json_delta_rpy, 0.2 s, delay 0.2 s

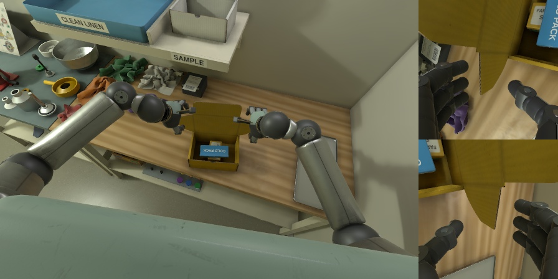R 579 -92 222, 57 12 -81, 82 0 58, 63, tips 0 -42 145, 23 40 147, 0 40 147, -23 40 147. L 566 187 227, 53 -16 -83, -85 -17 -50, 50, tips 0 35 145, 23 -33 147, 0 -33 146, -23 -32 146. Base. Head 8 59. Camera 122 11 838, 51 8 -86, 15 -99 0

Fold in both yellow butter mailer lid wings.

{"right": {"position": {"x": 5.3, "y": 1.4, "z": -6.9}, "rotation": {"roll": 0.4, "pitch": 0.1, "yaw": -0.5}, "grip": 0.41, "thumb": {"thumb_x": 0.0, "thumb_y": 1.9, "thumb_z": 0.0}, "index": {"index_x": 0.0, "index_y": -2.4, "index_z": 0.0}, "middle": {"middle_x": 0.0, "middle_y": -2.2, "middle_z": 0.0}, "ring": {"ring_x": 0.0, "ring_y": -2.2, "ring_z": 0.0}}, "left": {"position": {"x": 4.9, "y": -0.7, "z": -7.1}, "grip": 0.31, "thumb": {"thumb_x": 0.0, "thumb_y": -1.0, "thumb_z": 0.0}, "index": {"index_x": 0.0, "index_y": 2.2, "index_z": 0.0}, "middle": {"middle_x": 0.0, "middle_y": 2.1, "middle_z": 0.0}, "ring": {"ring_x": 0.0, "ring_y": 1.7, "ring_z": 0.0}}}
